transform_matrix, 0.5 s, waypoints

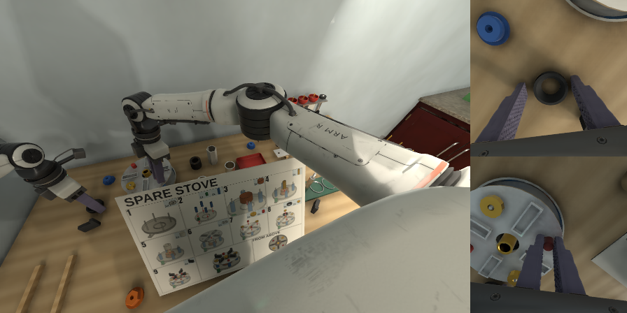R 535 88 905, -8 19 -98, -92 -40 0, 15. L 564 328 839, 0 0 -100, -78 -62 0, 66. Base. Head -24 49. Camera 142 -32 1368, 60 -27 -75, -41 -91 0
right matrix: 0.389 -0.918 -0.079 0.535 -0.899 -0.397 0.187 0.088 -0.203 -0.002 -0.979 0.905; gripper: 0.015
left matrix: 0.621 -0.784 -0.001 0.564 -0.784 -0.621 -0.001 0.328 0.000 0.001 -1.000 0.839; gripper: 0.066
base: 0.000 0.000 0.000
head: -0.418 0.849

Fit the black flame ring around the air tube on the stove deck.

right matrix: 0.388 -0.918 -0.079 0.535 -0.899 -0.396 0.185 0.089 -0.202 -0.001 -0.979 0.908; gripper: 0.030
left matrix: 0.620 -0.784 0.000 0.563 -0.784 -0.620 0.000 0.328 0.000 0.000 -1.000 0.839; gripper: 0.039
